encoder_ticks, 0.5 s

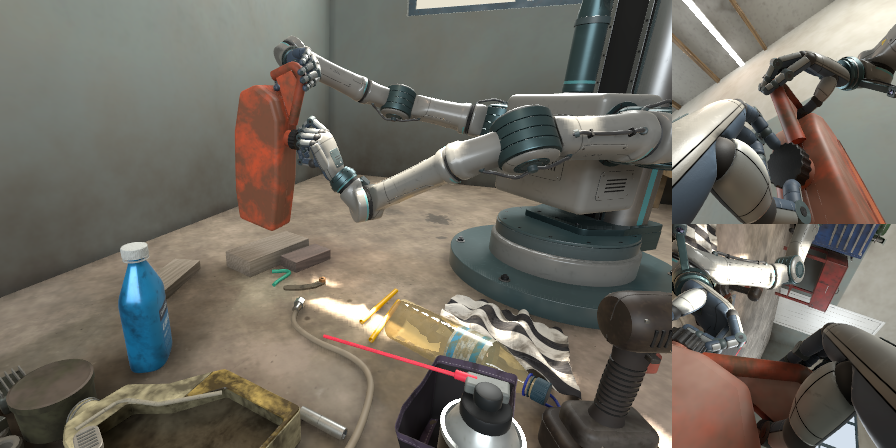R joints 101 40 107 41 7 -113 -103, 660 -204 458, 63 67 -40, -71 70 7, 58, tips 15 11 123, 22 85 123, 4 84 123, -12 81 120, -27 83 106. L joints 93 -1 55 66 -81 89 -32, 654 -194 338, 68 -73 11, -5 -19 -98, 17, tips 17 -22 107, 17 -73 104, 7 -34 82, -8 -30 75, -17 -31 66. Torso joints 18. Camera 841 661 426, -30 -90 -32, -95 31 2
3193,2504,3265,2516,2130,768,874,58,15,11,123,22,85,123,4,84,123,-12,81,120,-27,83,106,3109,2041,2678,2799,1126,3061,1681,17,17,-22,107,17,-73,104,7,-34,82,-8,-30,75,-17,-31,66,18

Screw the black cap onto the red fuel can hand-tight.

3195,2505,3265,2518,2126,769,871,43,13,52,110,20,69,123,5,69,121,-12,79,120,-27,83,106,3234,2030,2500,2727,873,2985,1499,0,19,-46,95,21,-50,93,7,-32,74,-8,-28,67,-16,-31,59,18
